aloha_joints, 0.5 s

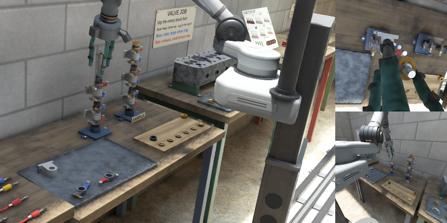R joints 33 -51 43 85 -33 53 -27, 658 -6 298, 20 -18 -96, 66 -71 27, 60. Torso joints 834. Base. Camera -172 1478 812, 31 -87 -37, -92 -38 12
[0.571, -0.884, 0.750, 1.482, -0.571, 0.928, -0.470, 0.47, 0.834, 0.000, 0.000, 0.000]

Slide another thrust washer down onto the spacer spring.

[0.453, -0.580, 0.804, 1.160, -0.395, 1.372, -1.089, 0.47, 0.834, 0.000, 0.000, 0.000]
